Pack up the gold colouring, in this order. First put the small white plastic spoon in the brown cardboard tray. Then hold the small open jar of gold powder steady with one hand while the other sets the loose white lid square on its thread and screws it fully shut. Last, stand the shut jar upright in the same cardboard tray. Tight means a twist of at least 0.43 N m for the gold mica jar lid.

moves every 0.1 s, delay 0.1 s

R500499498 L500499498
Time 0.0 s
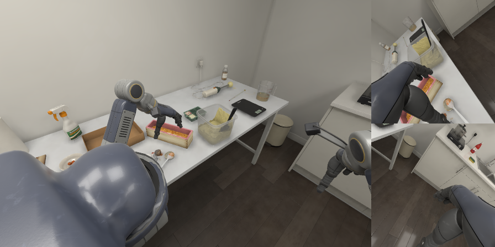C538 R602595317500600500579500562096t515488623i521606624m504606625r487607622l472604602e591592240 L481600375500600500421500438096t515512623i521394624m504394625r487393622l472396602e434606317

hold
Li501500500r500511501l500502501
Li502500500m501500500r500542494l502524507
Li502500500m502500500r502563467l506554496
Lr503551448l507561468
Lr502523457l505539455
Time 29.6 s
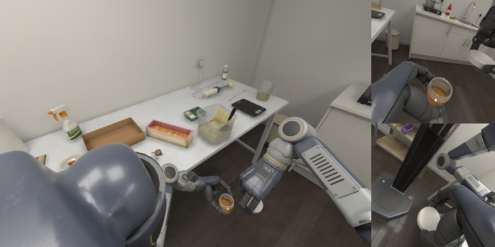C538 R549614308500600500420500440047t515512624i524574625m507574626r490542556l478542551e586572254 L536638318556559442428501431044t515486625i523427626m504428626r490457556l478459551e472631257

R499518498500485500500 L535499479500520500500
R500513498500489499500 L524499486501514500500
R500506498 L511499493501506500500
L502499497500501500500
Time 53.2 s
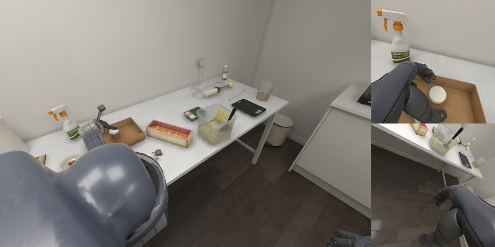C538 R592615271502600500483501599069t515505625i524589626m506589625r490541566l479540559e603596176 L394631420530570565590502457067t515494624i524413625m506413625r490460566l479461560e447618313

L502498495
hold
hold
hold
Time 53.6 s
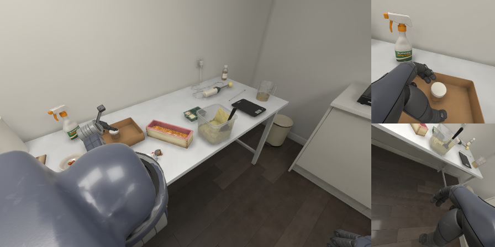C538 R592615271502600500483501599069t515505625i524588626m506589625r490541566l479540559e603596176 L397629416530570565590501457067t515494624i524413625m506413625r490460566l479461560e449620310

hold
hold
hold
hold
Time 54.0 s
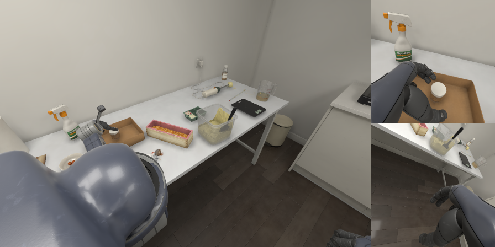C538 R592615271502600500483500599069t515505625i524588626m506589625r490541566l479540559e603596176 L396629416530569565590501457067t515494624i524413625m506413625r490460566l479461560e448620311

hold
hold
hold
hold
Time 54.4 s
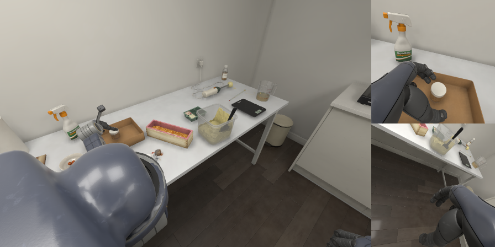C538 R592615271502600500483500599069t515505625i524588626m506589625r490541566l479540559e603596176 L397629416530569565590501457067t515494624i524413625m506413625r490460566l479461560e448620311

hold
hold
hold
hold
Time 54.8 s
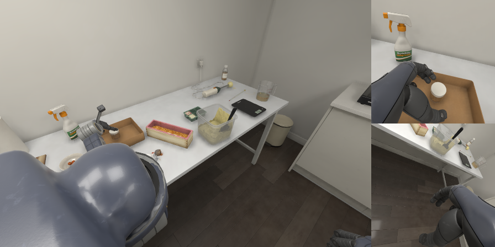C538 R592615271502600500483500599069t515505625i524588626m506589625r490541566l479540559e603596176 L397629416530569565590501457067t515494624i524413625m506413625r490460566l479461560e448620311

done
